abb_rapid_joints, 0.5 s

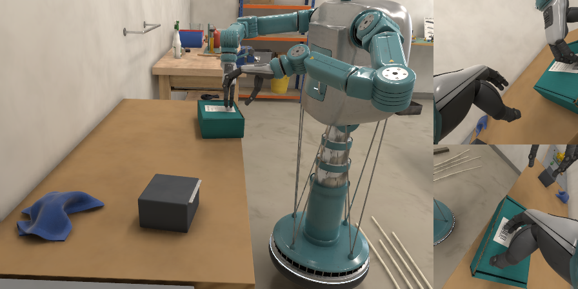R joints 88 18 -91 89 84 -67 -5, 464 -13 957, -8 -30 -95, 25 92 -31, 73, tips 15 3 124, 21 91 125, 4 91 125. L joints 37 66 -43 137 18 -55 52, 482 218 1033, 47 -8 -88, -82 32 -47, 63, tips 15 -8 125, 22 -86 125, 4 -86 125. Torso joints 337. Base. Camera 692 1296 1331, -12 -91 -40, -99 12 2
T_ROB_R: MoveAbsJ [88.4,18.2,-91.4,88.7,84.4,-67.1,-4.7], vmax, fine, tool0;
T_ROB_R: g_MoveTo 72.6;
T_ROB_R: Set_thumb [15.0,3.1,124.1];
T_ROB_R: Set_index [21.5,90.6,125.4];
T_ROB_R: Set_middle [3.7,90.7,125.4];
T_ROB_L: MoveAbsJ [36.9,65.7,-43.2,137.0,17.8,-54.5,52.4], vmax, fine, tool0;
T_ROB_L: g_MoveTo 63.1;
T_ROB_L: Set_thumb [14.9,-7.8,124.6];
T_ROB_L: Set_index [21.6,-86.1,125.4];
T_ROB_L: Set_middle [3.6,-85.7,125.3];
Set_torso [337.0];
Set_base [0.0,0.0,0.0];

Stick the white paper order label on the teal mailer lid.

T_ROB_R: MoveAbsJ [89.8,19.4,-89.8,90.5,85.6,-69.1,-3.9], vmax, fine, tool0;
T_ROB_R: g_MoveTo 73.0;
T_ROB_R: Set_thumb [15.0,2.1,124.1];
T_ROB_R: Set_index [21.1,91.3,125.6];
T_ROB_R: Set_middle [3.8,91.9,125.2];
T_ROB_L: MoveAbsJ [54.1,71.4,-46.3,123.6,65.2,-56.6,19.5], vmax, fine, tool0;
T_ROB_L: g_MoveTo 82.3;
T_ROB_L: Set_thumb [15.1,1.5,124.7];
T_ROB_L: Set_index [21.0,-95.4,125.5];
T_ROB_L: Set_middle [4.6,-95.6,125.4];
Set_base [0.0,0.2,0.0];
